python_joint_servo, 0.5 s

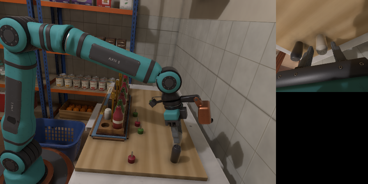R joints 7 6 99 -5 57 15, 775 -100 69, 31 -11 -95, 34 94 0, 50. Camera 603 -657 472, 0 92 -39, 99 4 9
arm.servo_j([0.116, 0.101, 1.721, -0.086, 0.995, 0.267])
arm.gripper.move(0.050)

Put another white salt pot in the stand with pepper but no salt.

arm.gripper.move(0.023)
